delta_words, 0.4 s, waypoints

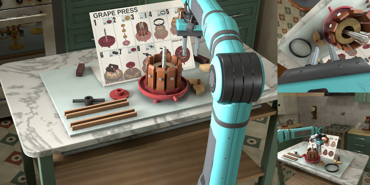R 193 745 1518, -1 100 0, -100 -1 -2, 32. Camera 914, 0 52 86, 100 -1 0

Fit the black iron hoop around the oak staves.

R right 96 down 101 away 60 cw 14 close 6
